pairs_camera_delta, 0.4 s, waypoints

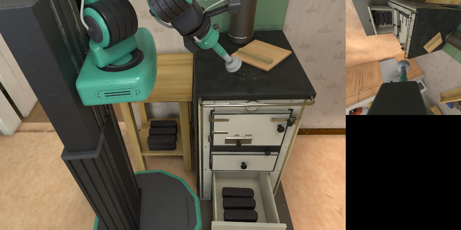R 160 -133 676, 60 30 74, -10 -89 44, 40. Camera 1493, -8 -73 -68

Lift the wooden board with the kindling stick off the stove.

position x=+1 y=-1 z=+2 rotation rx=-1.3 ry=-0.8 rz=-1.2
